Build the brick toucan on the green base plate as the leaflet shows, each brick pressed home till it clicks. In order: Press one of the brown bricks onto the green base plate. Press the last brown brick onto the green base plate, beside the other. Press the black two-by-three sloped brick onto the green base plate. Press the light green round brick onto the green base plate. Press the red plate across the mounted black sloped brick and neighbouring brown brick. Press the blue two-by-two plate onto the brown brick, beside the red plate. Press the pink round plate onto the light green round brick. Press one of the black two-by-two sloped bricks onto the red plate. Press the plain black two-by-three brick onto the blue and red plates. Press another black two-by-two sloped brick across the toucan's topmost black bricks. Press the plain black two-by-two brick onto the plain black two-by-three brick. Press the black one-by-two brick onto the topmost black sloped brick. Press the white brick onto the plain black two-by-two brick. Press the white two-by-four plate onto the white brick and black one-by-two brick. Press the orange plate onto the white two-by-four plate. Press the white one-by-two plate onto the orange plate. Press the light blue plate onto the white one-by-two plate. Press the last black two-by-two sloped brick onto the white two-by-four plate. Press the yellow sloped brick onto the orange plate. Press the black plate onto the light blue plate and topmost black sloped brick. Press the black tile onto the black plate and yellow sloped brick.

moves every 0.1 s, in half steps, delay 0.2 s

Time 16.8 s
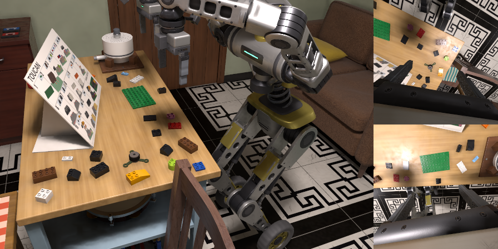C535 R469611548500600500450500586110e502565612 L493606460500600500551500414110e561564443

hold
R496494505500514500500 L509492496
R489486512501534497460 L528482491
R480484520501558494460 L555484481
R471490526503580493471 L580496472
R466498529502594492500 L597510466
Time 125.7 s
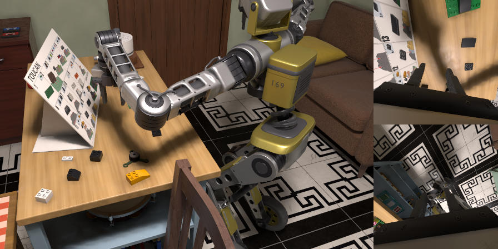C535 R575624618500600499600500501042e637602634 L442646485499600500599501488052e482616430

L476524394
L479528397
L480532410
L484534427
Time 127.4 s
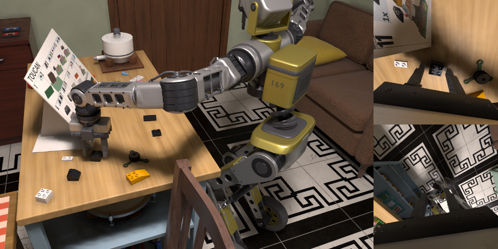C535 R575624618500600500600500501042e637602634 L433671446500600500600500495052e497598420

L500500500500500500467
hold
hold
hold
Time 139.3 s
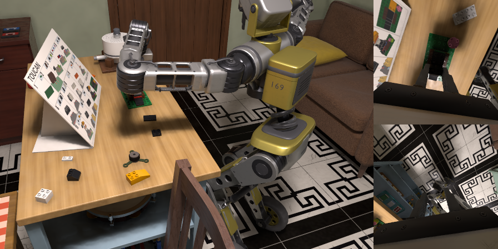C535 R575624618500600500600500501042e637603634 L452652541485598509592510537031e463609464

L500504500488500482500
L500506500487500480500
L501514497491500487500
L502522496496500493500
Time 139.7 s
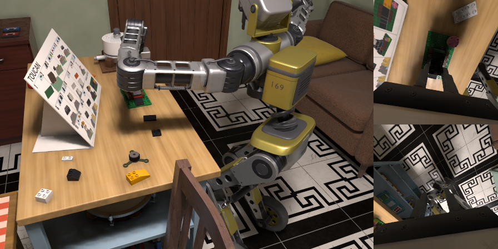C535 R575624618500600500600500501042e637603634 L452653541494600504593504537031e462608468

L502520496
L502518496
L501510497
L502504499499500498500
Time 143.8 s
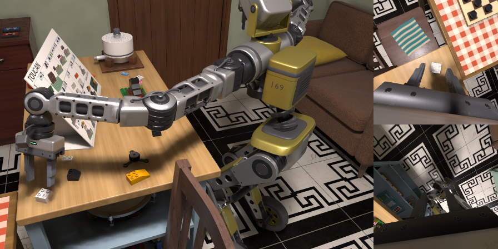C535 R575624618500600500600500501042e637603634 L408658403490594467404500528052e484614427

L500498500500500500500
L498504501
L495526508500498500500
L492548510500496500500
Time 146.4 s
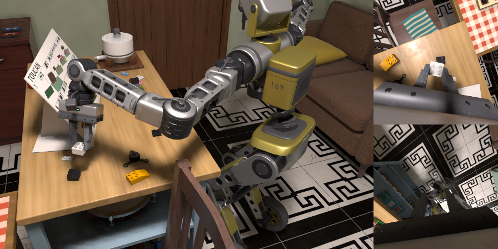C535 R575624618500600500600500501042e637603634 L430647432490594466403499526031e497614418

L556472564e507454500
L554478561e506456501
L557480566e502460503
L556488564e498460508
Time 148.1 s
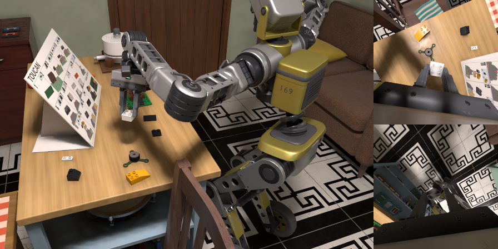C535 R591624610500600499600500495042e654602622 L460639459489594467405500532031e502600416

Re492508505 L498502501 B505500490
B520500477
Re503496498 B531499459
L499500503 B539498445
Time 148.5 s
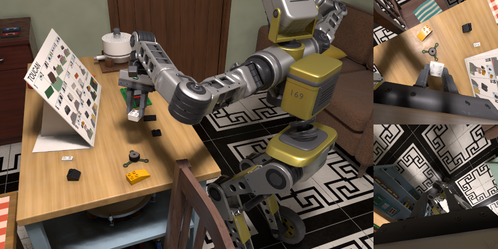C535 R602624604500600500599500490042e665603614 L463639461487594468407499536031e503600415

R501500502 B544497437
R501502502 L499500503 B546497434
B544498436
B539498443
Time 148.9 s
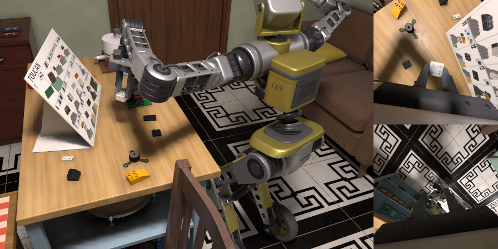C535 R607624614500600500597500475042e671602613 L448640494483594470414500550031e480600443

B530498455
B519499471
B507500488
R498498497e495508508 L498500494
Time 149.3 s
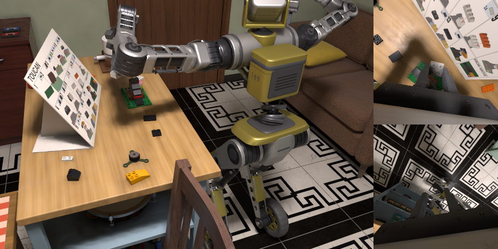C535 R615624624500600499591500458042e678602612 L437640533478594473423500564031e460600477

hold
hold
hold
hold
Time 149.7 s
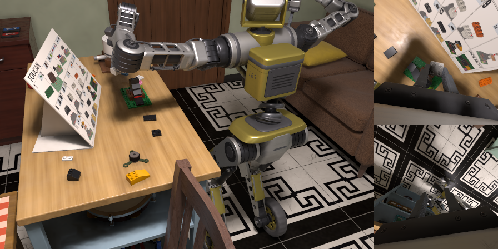C535 R616624624500600500590500456042e678603612 L437639537477594474425500566031e459600480

L505498504500520500500e511482491
L510496508500542500500e524462482
L515498512500564500500e542442473
L517504515500582500500e546456465
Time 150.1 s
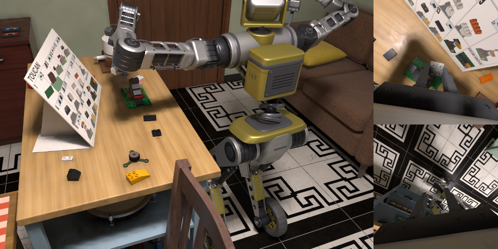C535 R616624625500600500590500456042e678603612 L437639537475594477432500573031e459599480

L518506517502592499500e544484457
L518508517502596499500e540506455
L520508516500598500500
L521508517500600500500
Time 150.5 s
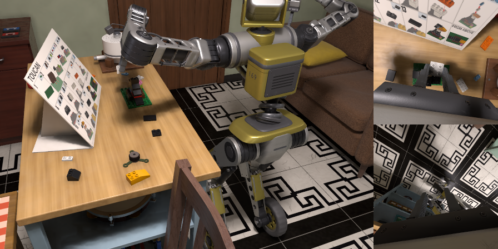C535 R616624625500600500590500456042e678603612 L441640541466594496487500599031e468590473

L523508516500600500500
L524510515500598500500
L523512514500590500500e514532481
L522512512498578501500e504532488
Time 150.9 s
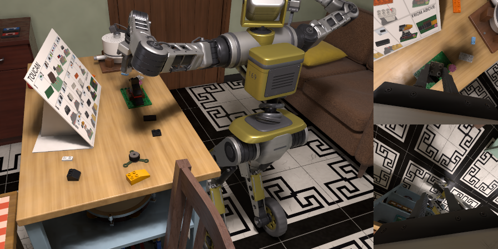C535 R616624625500600500590500456042e678603612 L445642544472594520558500582031e476594464

L517512508498560501500
L510510505500540500500
L504506502500520500500
hold
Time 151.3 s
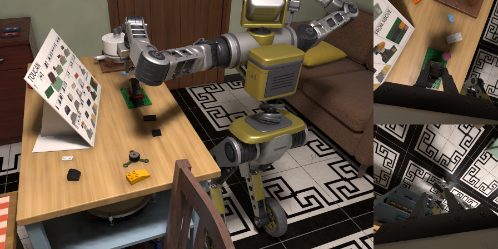C535 R616624625500600500590500456042e678603612 L450645547486594531591500542031e478600461

hold
hold
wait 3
Re504490495 L504508502486500504500e479476519
L505518504471500507500
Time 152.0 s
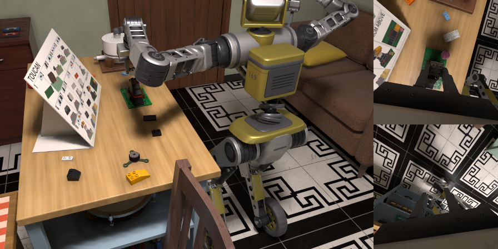C535 R616624625500600500590500456042e678603612 L450645547487594532593500537031e478601461

L502526503476502506500
L501528502486502504500
L502518499
L500508500
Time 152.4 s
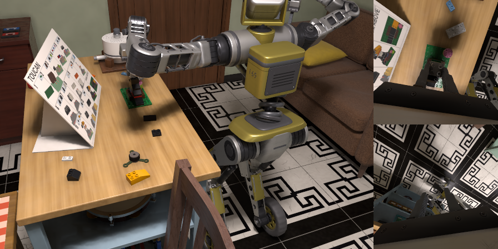C535 R616624625500600499590500456042e679602612 L451649547484597517593509535031e472597466

L496502498
L495502496
L497500495
L500500493
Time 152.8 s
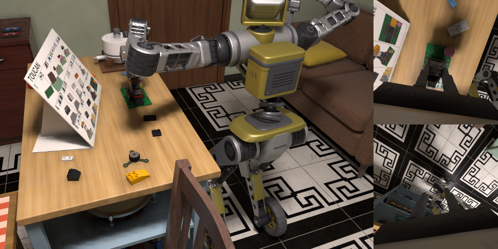C535 R616624625500600500590500456042e679602612 L450651547483597516593510535031e471597467

L502502496508500497500
L502504499514500496500
L500504500520498494500
L499506498522500493500
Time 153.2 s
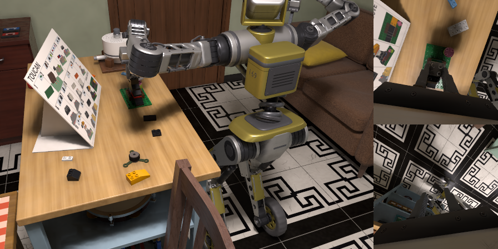C535 R616624625500600500590500456042e679602612 L450651546485596521593507536031e475597464

L502516499513500494500
L503524498501500494500
L503522498
hold
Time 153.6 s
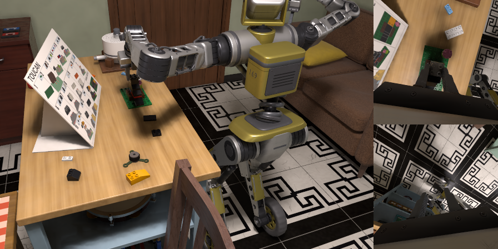C535 R616624625500600500590500456042e679602612 L450652546487594532593500537031e479598460

L502512499497500499500
L502502499500500500500
hold
L500500500
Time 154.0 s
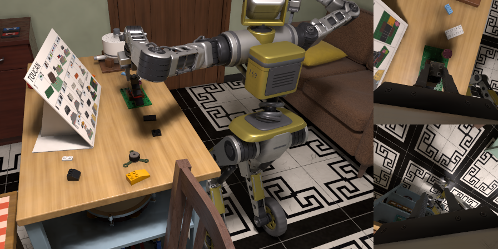C535 R616624625500600500590500456042e679602612 L450653546487594532593500537031e480598460

hold
hold
L500500500500500500511
hold
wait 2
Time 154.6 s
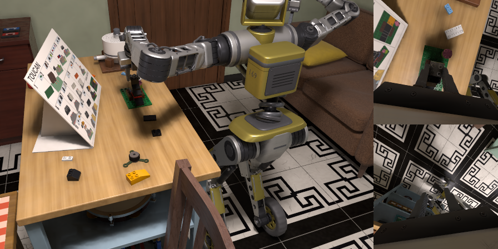C535 R616624625500600500590500456042e679602612 L450653546487594532593500537041e480598460

L500488500
L500468500
L499458520497510499510
L494464554491526497500e423514555
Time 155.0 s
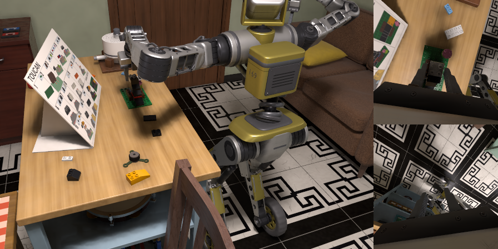C535 R616624625500600500590500456042e679602612 L450651546488594532593500537042e480598460

L491482582483544496500e388528592
L490500595477560498500
L491520596474568500500
L490540595472574501500
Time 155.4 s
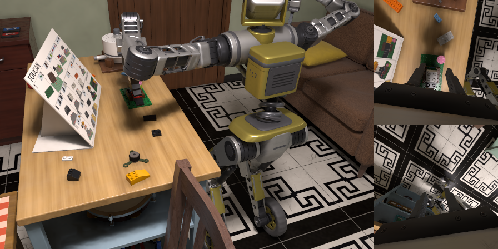C535 R616624625500600500590500456042e679602612 L449644558496597525599500513052e459603478

L490556580474570505500
L494570554481558508500
L497568528488542508500
L499552513492526505500
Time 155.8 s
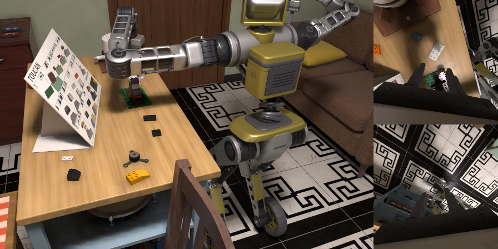C535 R616624625500600500590500456042e679602612 L447652575503600507594499467052e447616502

L499532506497514502500
L500514500
hold
hold
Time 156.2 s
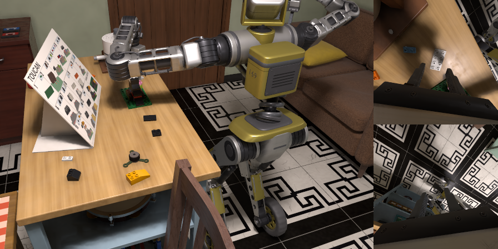C535 R616624625500600500590500456042e679602612 L446663580501600500584499446052e446622509

hold
L503518501
L506536501499502503500
L504540500
